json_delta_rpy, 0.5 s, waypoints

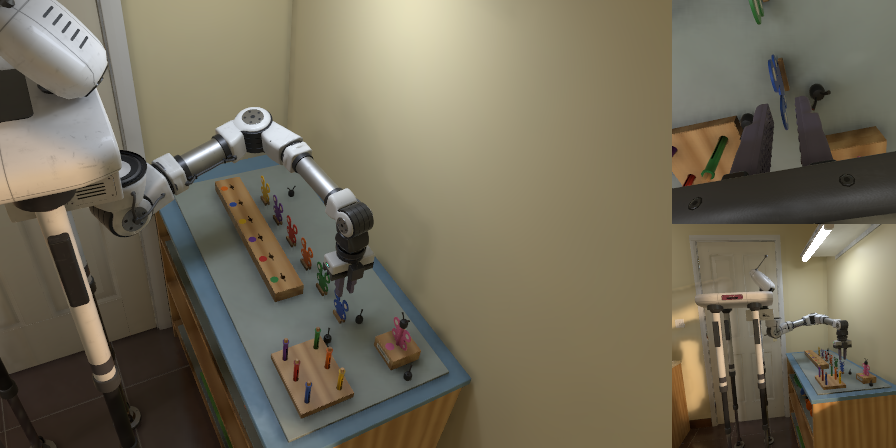R 679 -266 116, 1 0 -100, 100 0 1, 20. Base. Camera 155 -1020 1117, 40 64 -66, 88 -46 9

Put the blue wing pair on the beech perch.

{"arm": {"position": {"x": -3.0, "y": 2.2, "z": -56.7}, "rotation": {"roll": 0.6, "pitch": 0.2, "yaw": -0.1}}}
